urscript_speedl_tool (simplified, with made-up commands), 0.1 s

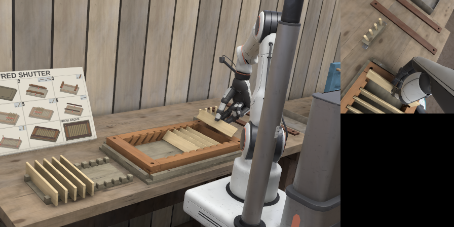R 280 615 1760, -53 76 -37, 59 65 49, 3, tips 21 54 177, 34 79 178, 8 78 178, -15 61 80, -31 59 73. Base. Camera 725, 4 33 94, 99 -11 0

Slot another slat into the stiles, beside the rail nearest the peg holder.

speedl(in_tool([-0.006, 0.002, 0.000, -0.07, 0.03, -0.03]), a=5)
rq_move(255)
set_thumb([0.000, 0.000, 0.000])
set_index([0.000, 0.000, 0.000])
set_middle([0.000, 0.000, 0.000])
set_ring([0.000, 0.000, 0.000])
set_little([0.000, 0.000, 0.000])
set_base([0.000, 0.000, 0.00])
